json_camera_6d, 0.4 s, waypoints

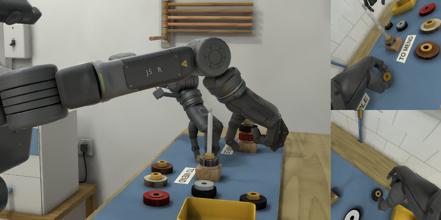R 179 76 878, 1 89 45, 100 3 -8, 40, tips 15 8 118, 15 83 117, 6 43 75, -10 40 66, -22 39 60. L 100 125 1199, -1 98 18, -62 -14 77, 21, tips 15 -29 124, 23 -65 125, 7 -64 125, -10 -43 56, -22 -42 51. Camera 1233, 1 -98 -18
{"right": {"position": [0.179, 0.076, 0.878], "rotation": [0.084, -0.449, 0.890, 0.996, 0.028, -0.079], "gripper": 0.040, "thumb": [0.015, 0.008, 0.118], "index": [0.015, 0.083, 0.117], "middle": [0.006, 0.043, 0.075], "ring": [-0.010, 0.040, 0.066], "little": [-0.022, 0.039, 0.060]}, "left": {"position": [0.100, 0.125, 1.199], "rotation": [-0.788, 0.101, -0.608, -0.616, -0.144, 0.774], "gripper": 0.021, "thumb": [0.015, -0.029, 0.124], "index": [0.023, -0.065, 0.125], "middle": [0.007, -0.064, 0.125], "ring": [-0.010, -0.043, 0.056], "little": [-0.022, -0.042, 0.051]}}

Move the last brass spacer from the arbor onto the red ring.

{"right": {"position": [0.168, -0.001, 0.894], "rotation": [0.001, -0.464, 0.886, 1.000, 0.025, 0.012], "gripper": 0.026, "thumb": [0.016, 0.021, 0.106], "index": [0.017, 0.074, 0.107], "middle": [0.006, 0.043, 0.073], "ring": [-0.010, 0.040, 0.066], "little": [-0.022, 0.039, 0.059]}, "left": {"position": [0.099, 0.127, 1.199], "rotation": [-0.787, 0.101, -0.608, -0.616, -0.147, 0.774], "gripper": 0.006, "thumb": [0.018, -0.044, 0.120], "index": [0.022, -0.054, 0.121], "middle": [0.007, -0.060, 0.124], "ring": [-0.010, -0.043, 0.056], "little": [-0.021, -0.041, 0.051]}}
